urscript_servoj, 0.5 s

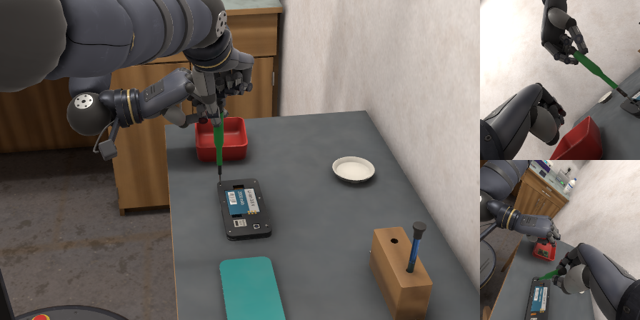R joints 65 43 -98 111 69 -36 -15, 418 -53 1024, 7 1 -100, 13 99 2, 1, tips 16 37 124, 16 61 125, 7 45 63, -10 43 56, -22 42 51. L joints 12 17 -85 83 -82 -94 104, 409 64 961, 83 26 -49, -51 2 -86, 0, tips 21 -44 81, 17 -48 124, 6 -44 74, -10 -40 66, -23 -38 60. Torso joints 920. Base. Camera 509 -868 1489, -6 83 -56, 100 7 -1
servoj([1.1403, 0.7577, -1.7115, 1.9321, 1.2056, -0.6238, -0.2569]) # right
rq_move(252) # right
set_thumb([0.016, 0.037, 0.124]) # right
set_index([0.016, 0.061, 0.125]) # right
set_middle([0.007, 0.045, 0.063]) # right
set_ring([-0.010, 0.043, 0.056]) # right
set_little([-0.022, 0.042, 0.051]) # right
servoj([0.2016, 0.3034, -1.4856, 1.4526, -1.4343, -1.6339, 1.8099]) # left
rq_move(255) # left
set_thumb([0.021, -0.044, 0.081]) # left
set_index([0.017, -0.048, 0.124]) # left
set_middle([0.006, -0.044, 0.074]) # left
set_ring([-0.010, -0.040, 0.066]) # left
set_little([-0.023, -0.038, 0.060]) # left
set_torso([0.920])
set_base([0.000, 0.000, 0.0000])

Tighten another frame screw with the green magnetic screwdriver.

servoj([1.1623, 0.5882, -1.6330, 1.6120, 1.8814, -1.0364, -1.4065]) # right
rq_move(255) # right
set_thumb([0.018, 0.055, 0.117]) # right
set_index([0.019, 0.044, 0.119]) # right
set_ring([-0.010, 0.042, 0.056]) # right
set_little([-0.021, 0.041, 0.051]) # right
servoj([0.2016, 0.3038, -1.4854, 1.4521, -1.4337, -1.6332, 1.8109]) # left
set_index([0.017, -0.048, 0.125]) # left
set_middle([0.006, -0.044, 0.075]) # left
set_base([0.000, 0.000, -0.0003])
